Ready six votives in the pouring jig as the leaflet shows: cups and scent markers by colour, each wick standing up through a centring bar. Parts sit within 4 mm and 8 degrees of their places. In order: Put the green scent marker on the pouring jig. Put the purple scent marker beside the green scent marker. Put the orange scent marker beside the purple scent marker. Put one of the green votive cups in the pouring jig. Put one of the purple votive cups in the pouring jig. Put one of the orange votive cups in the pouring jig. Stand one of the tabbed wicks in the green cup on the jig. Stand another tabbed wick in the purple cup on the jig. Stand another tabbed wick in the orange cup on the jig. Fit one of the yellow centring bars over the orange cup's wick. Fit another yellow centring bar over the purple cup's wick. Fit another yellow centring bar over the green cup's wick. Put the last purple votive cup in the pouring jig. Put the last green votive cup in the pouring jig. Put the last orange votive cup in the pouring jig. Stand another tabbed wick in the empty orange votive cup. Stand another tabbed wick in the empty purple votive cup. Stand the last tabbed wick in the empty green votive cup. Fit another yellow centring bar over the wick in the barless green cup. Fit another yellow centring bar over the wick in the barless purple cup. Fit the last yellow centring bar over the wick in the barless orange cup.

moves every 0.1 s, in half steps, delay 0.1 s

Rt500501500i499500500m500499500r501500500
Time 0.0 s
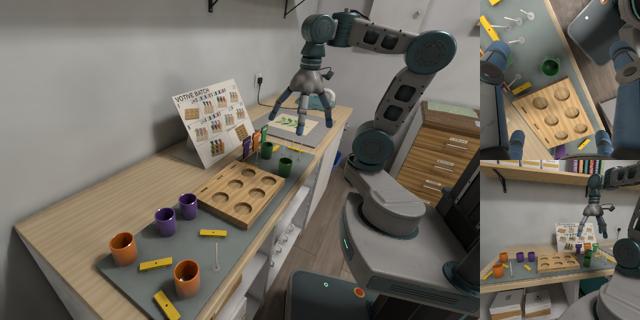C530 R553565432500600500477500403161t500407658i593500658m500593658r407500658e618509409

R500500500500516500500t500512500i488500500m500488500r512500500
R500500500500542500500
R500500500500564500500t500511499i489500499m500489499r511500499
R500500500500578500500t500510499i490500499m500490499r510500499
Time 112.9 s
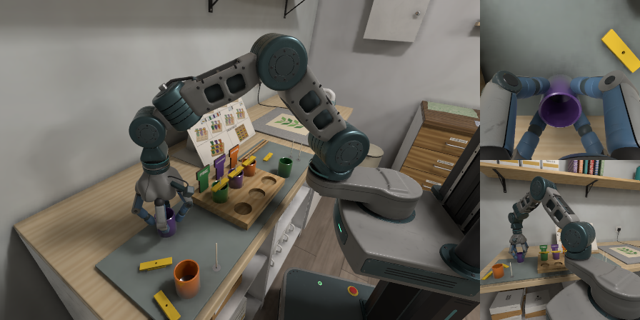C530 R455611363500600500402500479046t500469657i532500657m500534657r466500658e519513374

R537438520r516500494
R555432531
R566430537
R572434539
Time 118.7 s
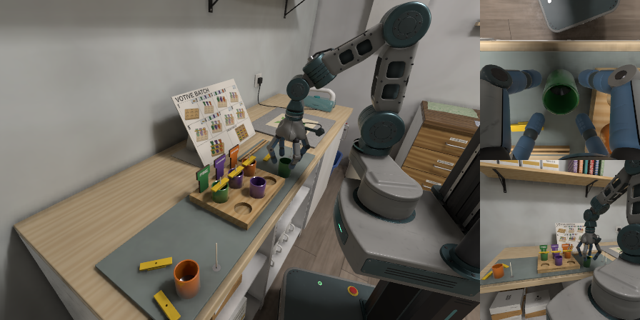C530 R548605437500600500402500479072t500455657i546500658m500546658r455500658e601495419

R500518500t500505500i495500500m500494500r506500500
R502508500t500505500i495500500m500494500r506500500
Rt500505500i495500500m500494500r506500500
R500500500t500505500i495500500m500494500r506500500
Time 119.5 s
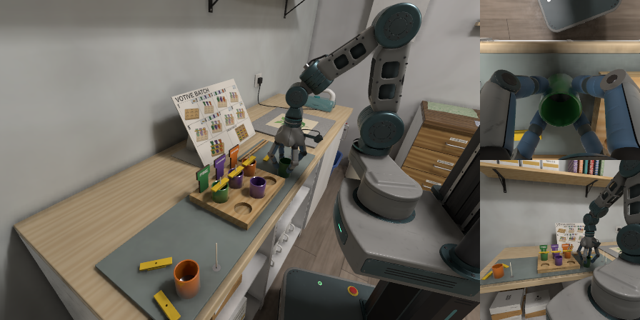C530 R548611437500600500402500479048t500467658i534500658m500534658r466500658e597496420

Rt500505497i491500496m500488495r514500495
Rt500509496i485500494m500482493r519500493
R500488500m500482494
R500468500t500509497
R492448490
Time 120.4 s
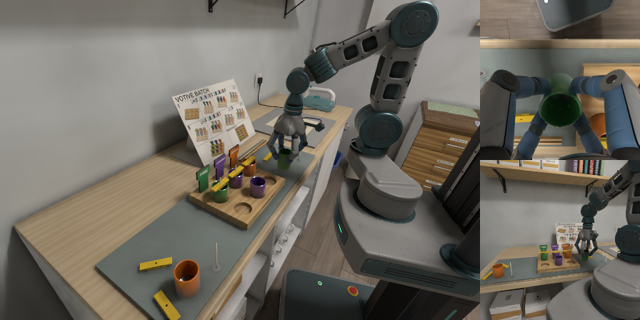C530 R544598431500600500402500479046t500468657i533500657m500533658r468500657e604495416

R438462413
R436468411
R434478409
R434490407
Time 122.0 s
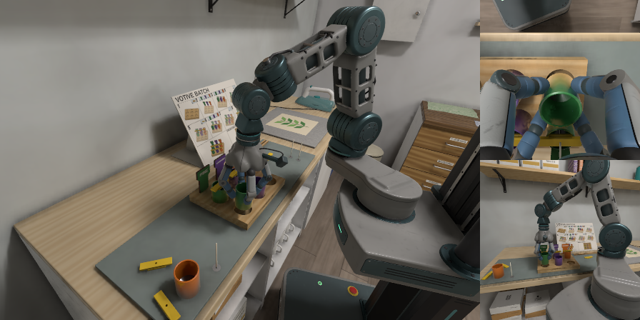C530 R508601380500600500402500479046t500468657i533500657m500533658r468500657e566499403

R500502500
R500512502500500502500
R500522502i485501494m499483493r517501494
R500524500500500502500
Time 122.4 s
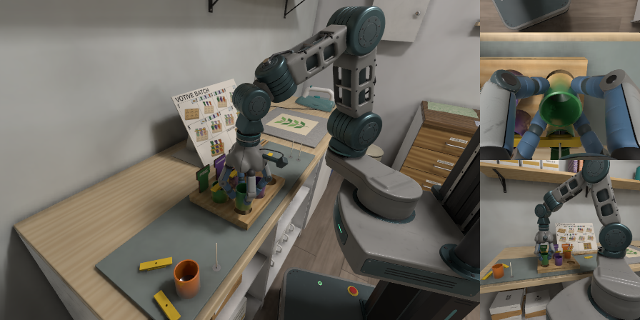C530 R507601380500600500402500479046t500468657i533500657m500533658r468500657e565499403

R500520500
R502520500
R502518500
R500510500
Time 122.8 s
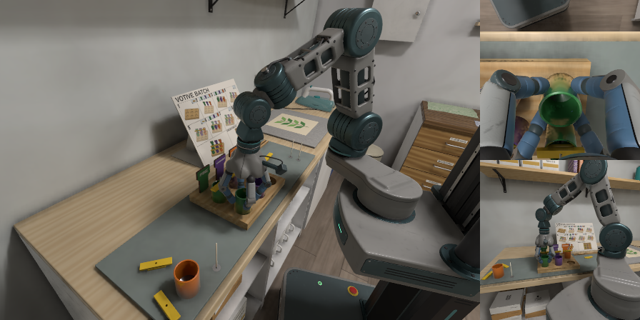C530 R508607380499600500402499479046t500468657i533500657m500533657r468500658e563500402

hold
R500500500
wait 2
R500500500t500504498i492500497m500491497r509500497
R500502500t500499500i500500499m500499500r499500500
Rt500498500i502500500m500502500r498500500
R500498500t500496500i504500500m500504500r496500500
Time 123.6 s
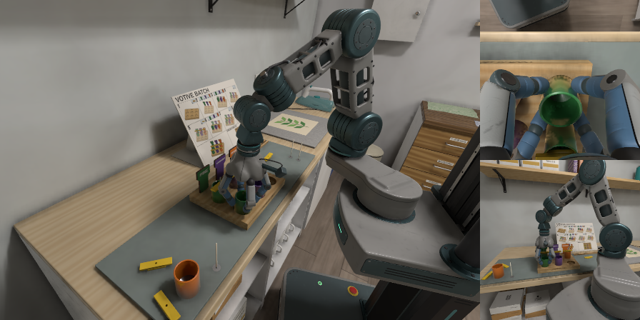C530 R507608380498600500402499479048t500467657i534500657m500534658r467500658e563501402

R500480500t500489500i510500500m500511499r489500499
R498458498t500484500i516500500m500517499r483500499
R491436484t500488501i512500501m500513500r487500500
R481428467i507500500m500507500r493500500
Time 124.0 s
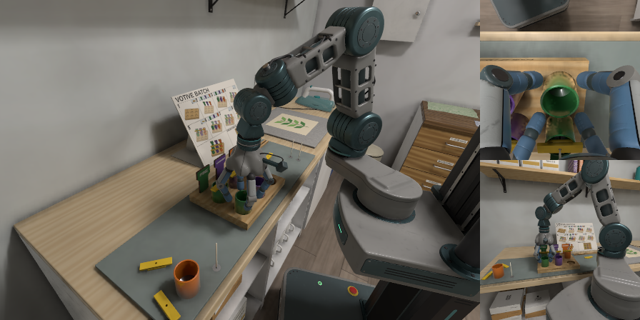C530 R507602380498600500402498479073t500454657i545500657m500546657r454500657e565500403

R467450438
R454480414
R444498399
R443502397e435530441
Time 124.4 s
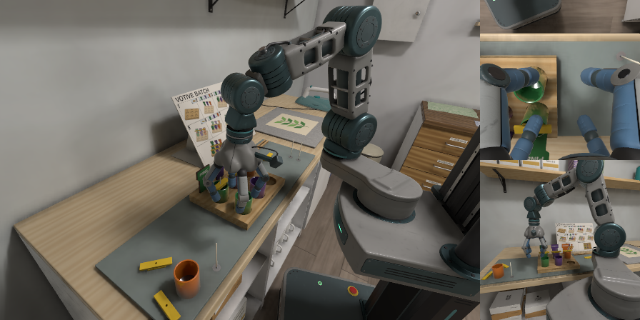C530 R500594366499600500402499479080t500451658i549500657m500550657r451500657e561499398

R446502399500500500500
R448502400
R445502397500500500500
R444502399
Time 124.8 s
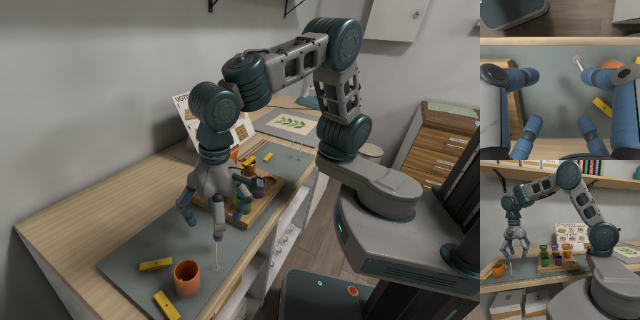C530 R488594344500600500402500479080t500451658i549500657m500550657r451500657e547506385

R448508406
R456516414
R471528443498500500500
R485534471
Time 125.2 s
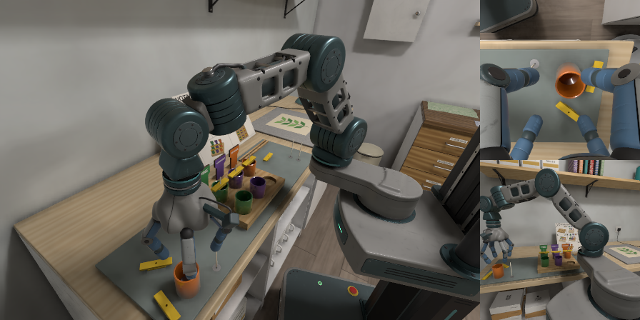C530 R479595327500600501402500479080t500451658i549500657m500550657r451500657e534513369

R494524494
hold
hold
hold
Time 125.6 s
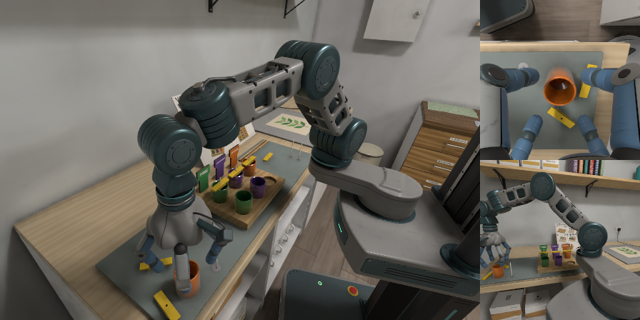C530 R477600323500600500402500479080t500451658i549500657m500550657r451500657e531516366

hold
R500520500t500505500i495500500m500495500r505500500
R500540500
R502548500t500505500r505500500
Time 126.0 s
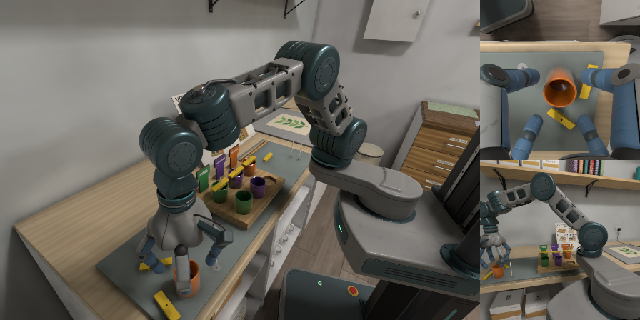C530 R477603323500600500402500479076t500453658i548500657m500548657r452500657e531516366

R502544500t500506500i495500500m500495500r505500500
R500530500t500506500i495500500m500495500r505500500
R500520500t500506500m500495500r505500500
Rt500506500i496500500m500495500r505500500
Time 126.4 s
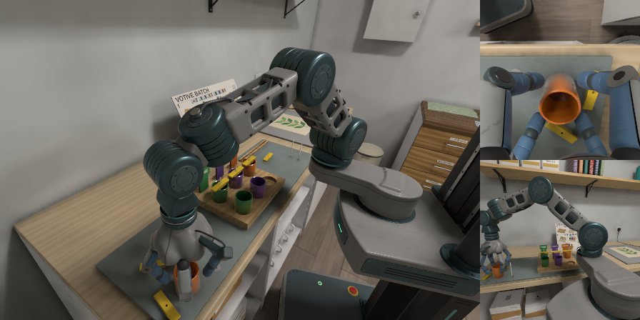C530 R477610323500600500402500479065t500459658i543500657m500543657r457500657e530519365

Rt500506500i496500500m500495500r505500500
Rt500506500i496500500m500495500r505500500
Rt500506500i496500500m500495500r505500500
R500500500t500501499i496500500m500495500r505500500
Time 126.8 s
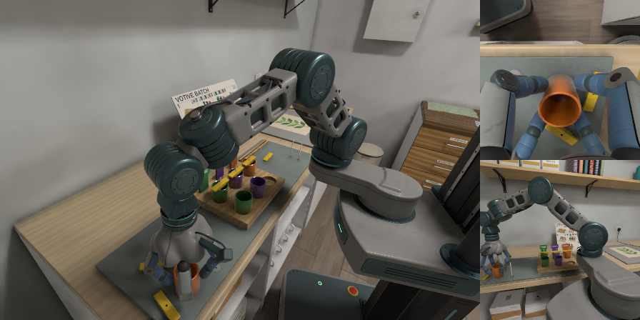C530 R477611323500600500402500479051t500467658i538500657m500537657r464500657e529519365

Ri496500500m500500501r505500500
Rt500499500i496500501m500501500r499500500
Ri496500500
Rt500501500i498500500m500496499r503500499
R500490500t500505498i493500497m500489497r511500497
R500470502t500509497i487500495m500484495r517500495
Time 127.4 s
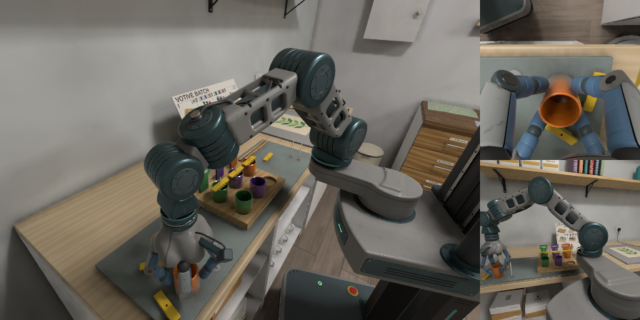C530 R477611323500600500402500479050t500467658i533500658m500536658r465500658e529519365

R500440500t500510496i485500494m500483494r517500494
R500412500t500509497e517476513
R506400508e521474519
R515402525t500508497
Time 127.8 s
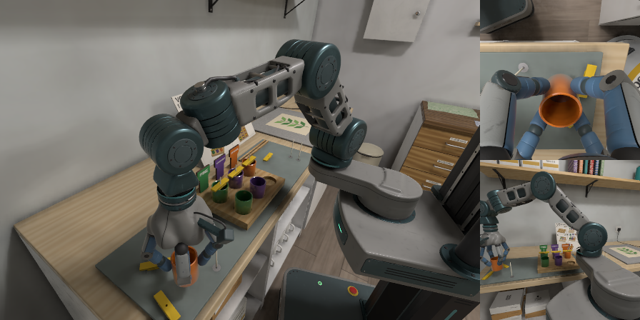C530 R477597323500600500402500479046t500469657i532500657m500534658r467500657e532515366

R528426551
R545462578
R554488595
R558498601
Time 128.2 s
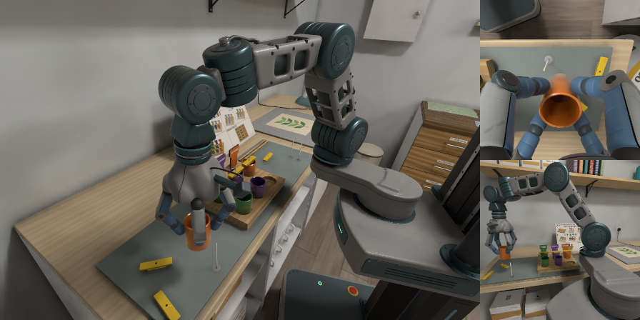C530 R483585333500600500402500479046t500469657i532500657m500534657r467500657e540508376

R558500601
R558502601
R558502599
R558504599
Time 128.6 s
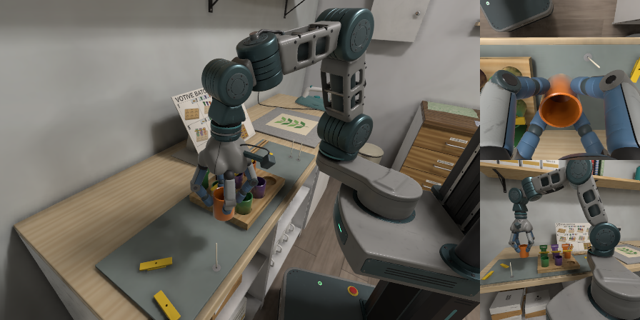C530 R496585357499600500402499479046t500469657i532500657m500534657r467500657e554501391

R558504599
R558504599
R558502599
R558502599
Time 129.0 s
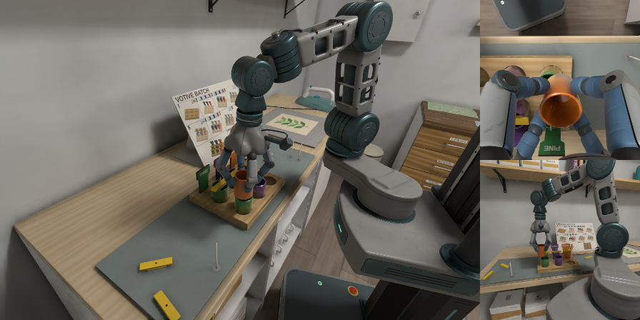C530 R508586377499600499402499479046t500469657i532500657m500534657r467500657e569497403

R558504601
R558504599
R558504599
R558504599
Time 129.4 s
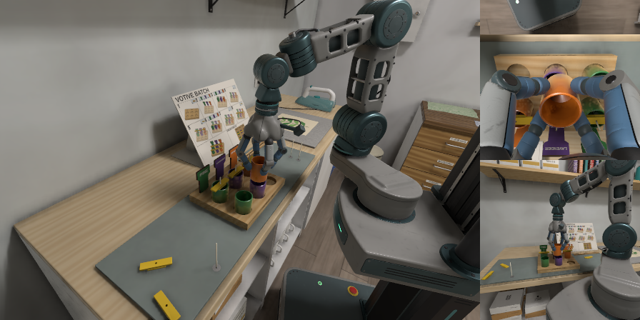C530 R520587398500600499402499479046t500469657i532500657m500534657r467500657e584495412

R550520588
R539546568
R524562541
R511556519
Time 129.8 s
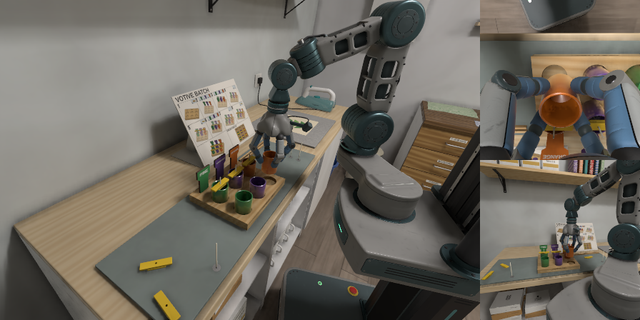C530 R530594415500600499402500479046t500469657i532500657m500534657r467500657e594495415

R504538504
R500516500
hold
hold
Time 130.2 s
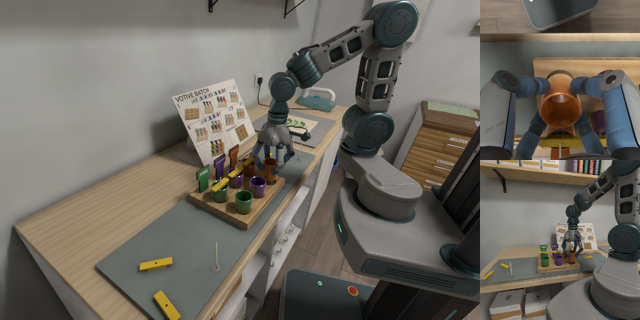C530 R531601416500600500402500479046t500469657i532500657m500534657r467500657e591495416

hold
R500512500502500502500
R502522500t500507497i487500495m501483493r517500493
R502526500500500502500
R500522500
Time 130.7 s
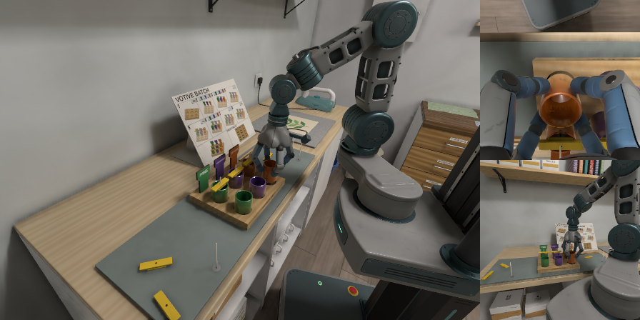C530 R531602416500600501402500479046t500469657i532500657m500534657r467500657e590495415

R500520500m501484494
R500516500
R500510500
hold
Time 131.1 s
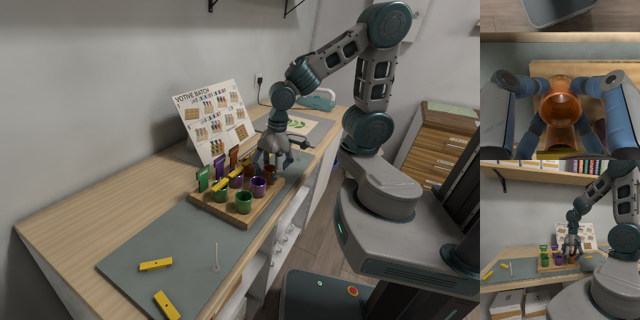C530 R531607416499600500402499479046t500469656i532500657m500534657r467500657e587496415

hold
Rm501484494
Rm501484494
R500500500t500504499i493500498m501492497r509500497
R500502500t500499500i501500500m500500499r501500500
Rt500498500i502500500m500502500r498500500
Rt500496500i504500500m500504500r496500500
R500490500t500496500i504500500m500504500r496500500
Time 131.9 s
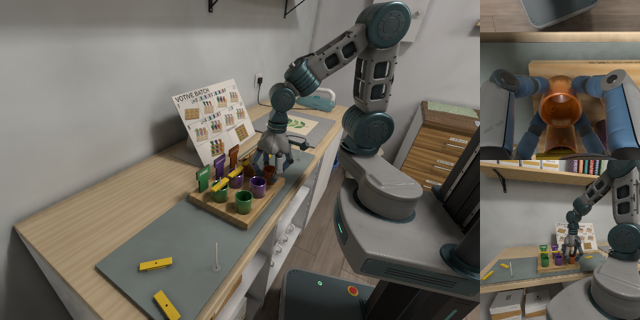C530 R531608416499600500402499479050t500467657i534500657m500536657r465500658e586496415

R500470500m500503500
R500454500t500498500i503500500r498500500
R500452500t500498501r498500500
R500464500t500498501
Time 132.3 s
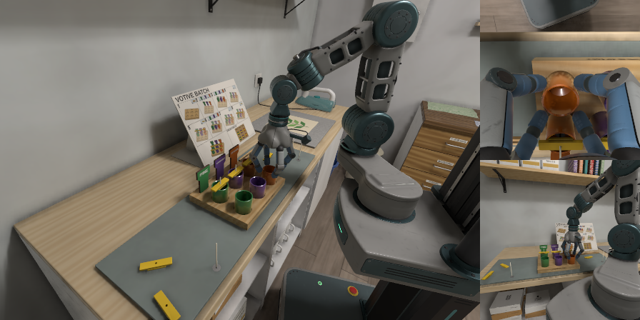C530 R531603416498600500402499479057t500463657i538500657m500539657r462500658e590495415

R500482500
Rt500499500
hold
hold
R507492512t500512500i489500500m500489500r512500500
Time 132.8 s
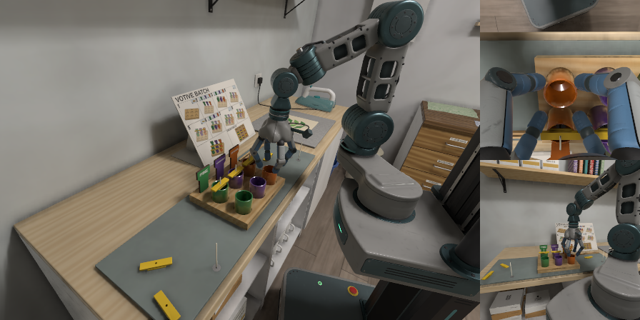C530 R531598416499600500402499479059t500461658i539500657m500539657r461500658e593495415

R517484531m500488500
R531484557t500512500i488500500m500488500r512500500
R545488578t500501500i498500500m500498500r502500500
R552492590t500504499i494500498m500494498r507500498
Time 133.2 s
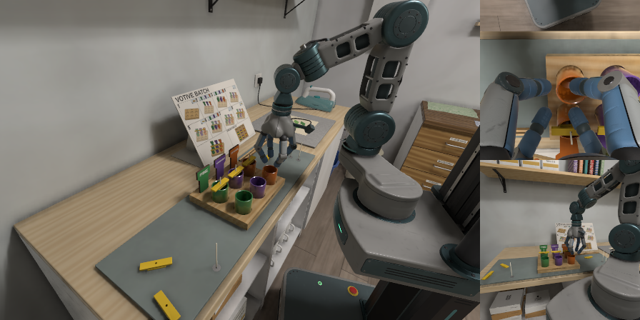C530 R534595422499600500402499479037t500473658i529500657m500529657r471500658e598495416

R554492595t500505500i496500500m500495500r505500500e536502512
R552492594t500505500m500496500
R554492595500500498500i497500501m500497501
R552492594t500502499i498500499m500498499r503500499
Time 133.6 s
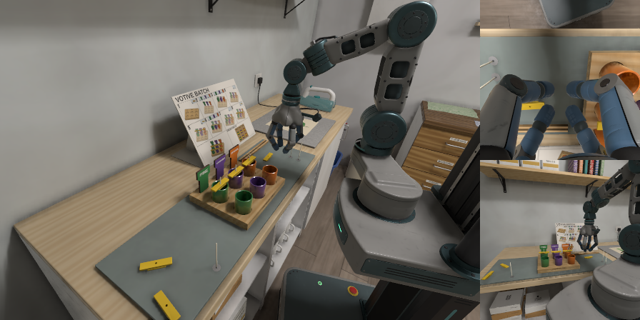C530 R546594442499600500402499479028t500477657i524500657m500524657r477500657e605495418

R552494594t500506497i492500496m500492496r509500496
R552494592t500500501i499500500m500499500r501500500
R546498584t500498501r498500501
R533508562
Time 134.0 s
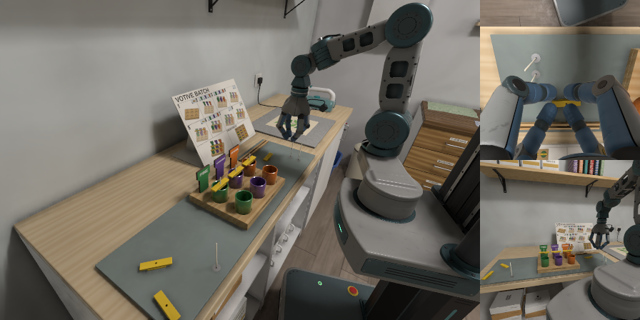C530 R557592462499600499402499479019t500481656i519500655m500519655r482500655e607495421

R522514537t500499500
R509512516
hold
hold
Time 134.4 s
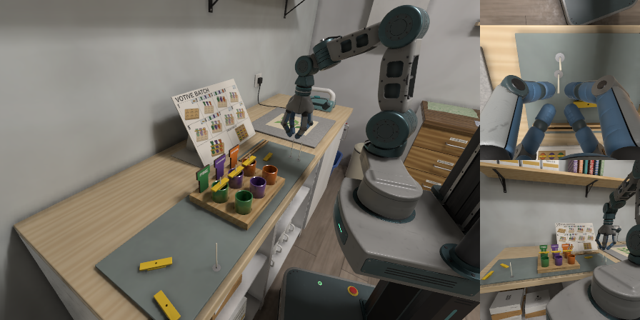C530 R562594471499600499402499479025t500478657i522500657m500521657r478500657e607496425

hold
hold
hold
R500514500t500505500i496500500m500496500r505500500
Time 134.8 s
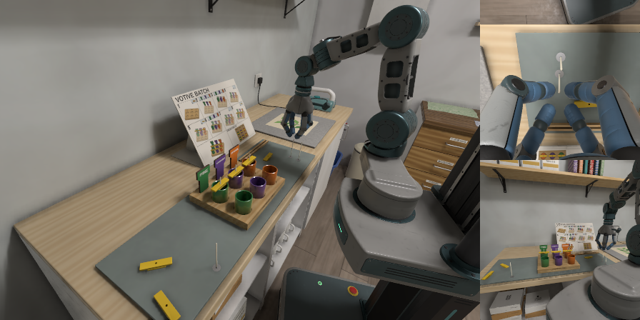C530 R562594471499600500402499479025t500478657i522500657m500521657r478500657e607496425

R500530500
R500536502t500505500i496500500m500496500r505500500
R500532500t500505500i496500500m500496500r505500500
R502522500t500505500i496500500m500496500r505500500
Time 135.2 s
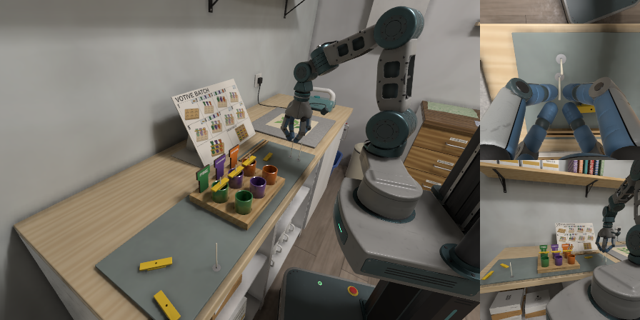C530 R562600471500600500402500479016t500483657i518500657m500518657r483500657e605497427

R500514500t500505500i496500500m500496500r505500500
Rt500505500i496500500m500496500r505500500
Rt500505500i496500500m500496500r505500500
Rt500505500i496500500m500496500r505500500
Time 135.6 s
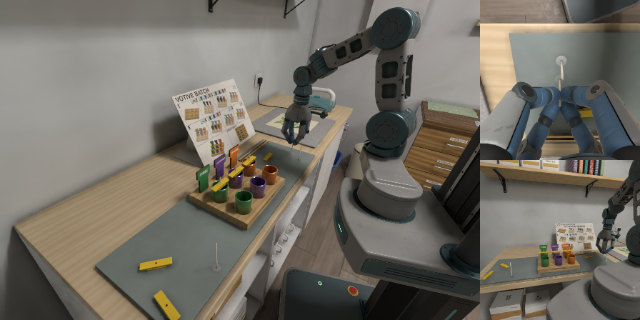C530 R562603471500600500402500479006t500489658i514500657m500513657r488500658e604498428

Rt500506499i495500500m500495500r506500499
Ri494500500m500495500r506500499
Rm500494500
Rt500503498i496500497m500495497r504500497
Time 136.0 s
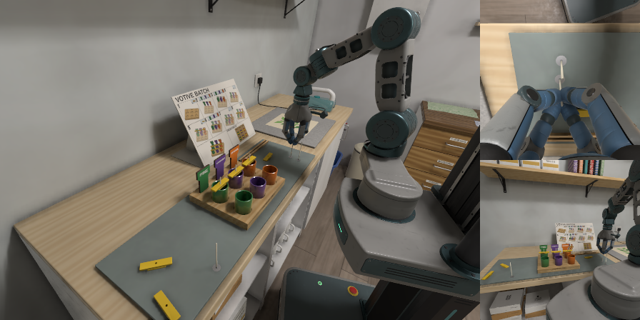C530 R562603471500600500402500479000t500492658i511500659m500511659r492500658e604498428

Rt500507496i491500494m500489493r510500494
Rt500511493i485500490m500484489r515500490
R498492496t500511494i484500491m500483490r516500491
R496476492r515500491
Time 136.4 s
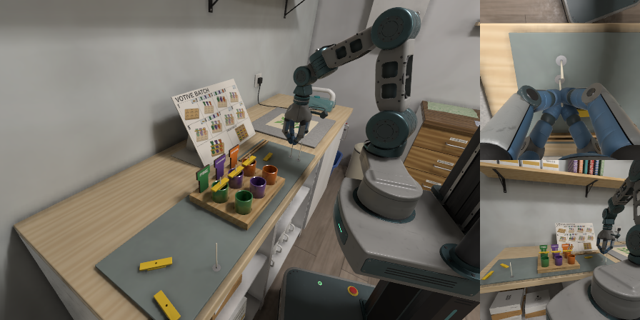C530 R562603471500600500402500479000t500493657i510500657m500510658r493500657e604498428

R487462475m500484491
R474456453r514500492
R461458432
R455462422
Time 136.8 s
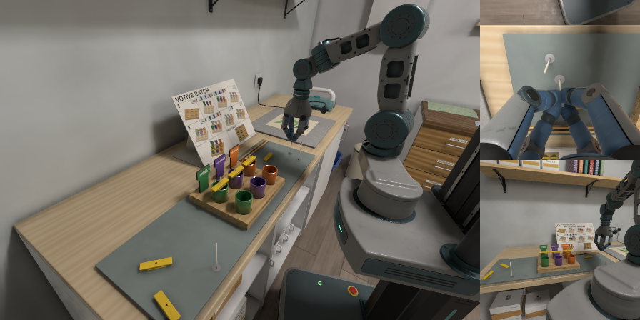C530 R558595464499600500402499479000t500494657i510500658m500510658r494500657e606496423

R454464416
R452464416
R452464416
R452464416
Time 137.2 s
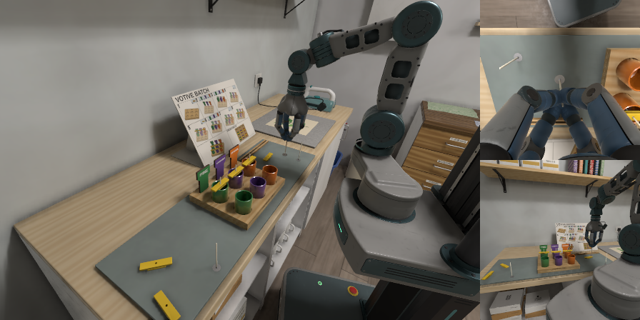C530 R548587447499600501402500479000t500494657i510500658m500510658r494500657e608495417

R452466416
R452470414
R452476416
R454486418
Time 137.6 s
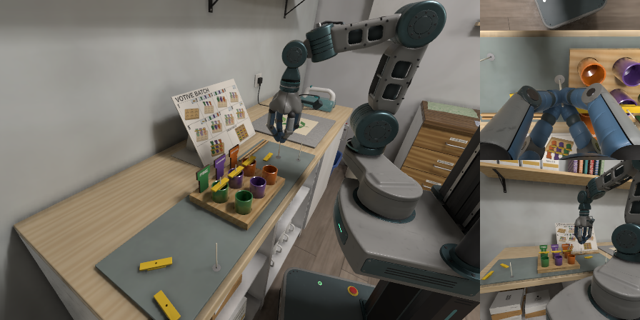C530 R538580429499600501402499479000t500494657i510500658m500510658r494500657e607495415

R463498432
R474510455
R487514477
R494510492t500509495i484501491m500483490r514501492
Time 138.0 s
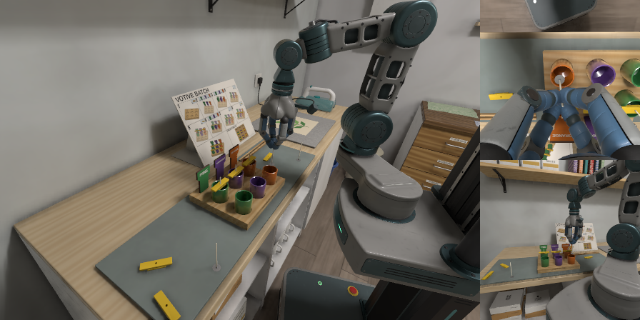C530 R531580417500600500402500479000t500494657i510500658m500510658r494500657e601495415

hold
R500500500
Ri484501491r514501492
R500502500i484501491r514501492
R500518502498500500500i484501491r514501492
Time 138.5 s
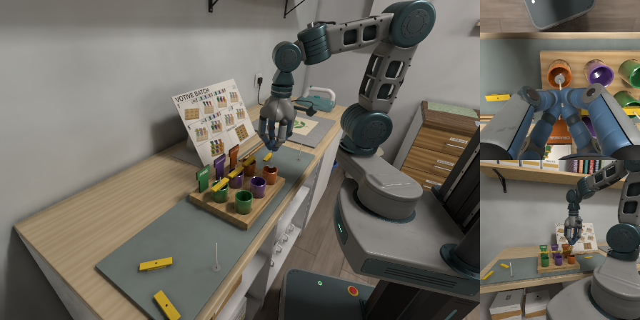C530 R531581416499600500402499479000t500494657i510500658m500510658r494500657e600495415

R502536504496500502500i484501491r514501492
R502552506496500502500i484501491r514501492
R502558506496500504500i484502491r514502492
R502548502496500504500i484502491r514502492
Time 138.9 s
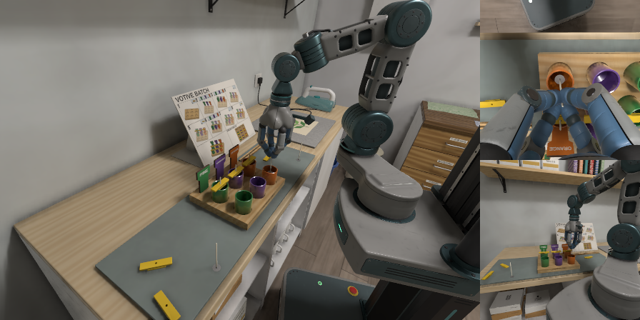C530 R531589417499600498402498479000t500494657i510500658m500510658r494500657e598495415

R502534500t500508496i484502491r514502492
R502526500i484502491r514502492
R500522500i484502490m500483489r514502491
R500512500t500509495i484502490m500482489r514502491
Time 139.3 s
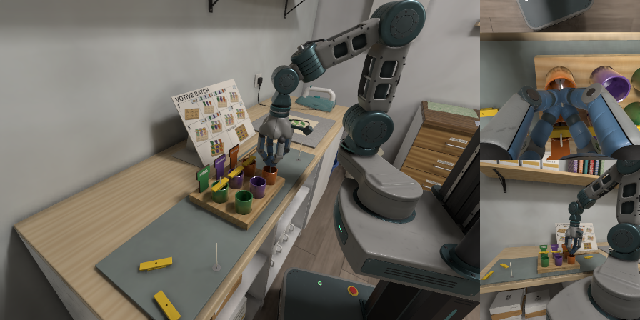C530 R531597417497600496402497479000t500493658i510500658m500510658r494500657e595495416

R500504500i484502490m500483489r514502491
Ri484502491m500483490r513502492
Ri484502491r513502492
Ri484502491r513502492
Rt500504498i492501496m500491495r507501496
Rt500501500i500500499m500500499r501500500
R500502500t500498500i502500500m500502500r498500500
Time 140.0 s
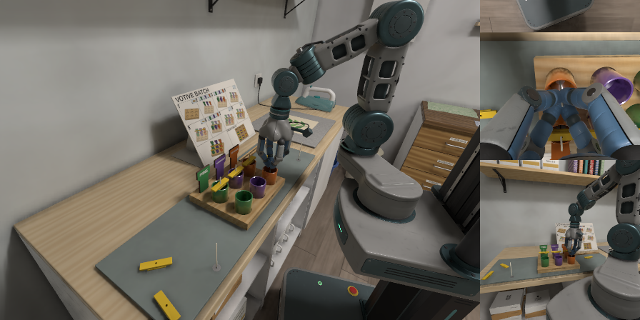C530 R531598417497600496402497479000t500493658i511500658m500510657r494500657e594495416

Rt500496500i504500500m500504500r496500500
R500492500t500488499i510500499m500510499r489500499
R500474502t500485499i513500499m500514499r484500499
R509458512t500489500i507500500m500508500r489500500
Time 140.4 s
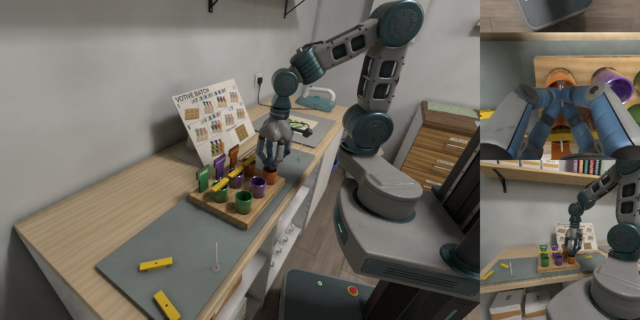C530 R531598417497600496402497479008t500488658i515500658m500514657r489500657e594495416

R525452531t500495500
R542464552500500498500
R553484568502500498500m500499500
R561500577
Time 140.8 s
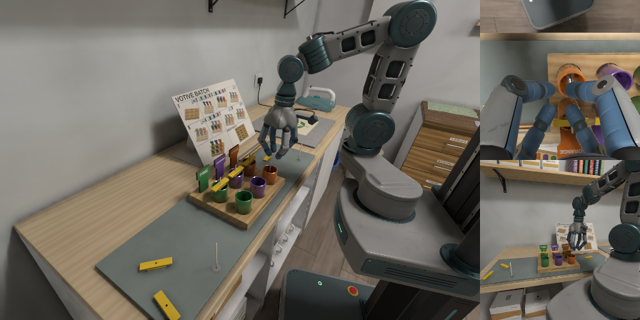C530 R536589423497600496402496479026t500478657i522500657m500523657r478500657e603495415

R562506581502500498500
R564506581
R562506579504500498500
R564506579504500498500
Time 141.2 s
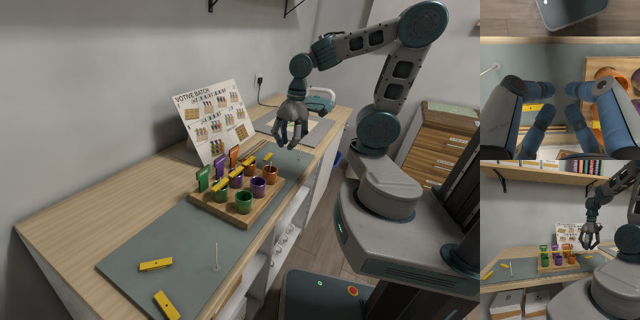C530 R549590439498600497402497479026t500478657i522500657m500522657r478500657e610495415

R564506579
R561506579502502498500
R557508573504502498500
R545512558
